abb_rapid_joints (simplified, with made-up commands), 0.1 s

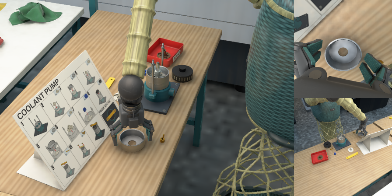R joints 113 -9 51 103 -72 -46 -23, 545 239 26, 1 -1 -100, -87 -50 0, 112. Torso joints 658. Camera 122 1357 1131, 25 -75 -61, -95 -31 0
MoveAbsJ [112.9,-8.8,51.2,103.5,-71.9,-46.3,-23.1], v10, fine, tool0;
g_MoveTo 111.6;
Set_torso [657.7];

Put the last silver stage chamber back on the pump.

MoveAbsJ [112.8,-8.8,51.1,103.4,-72.0,-46.2,-23.6], v30, fine, tool0;
g_MoveTo 112.0;
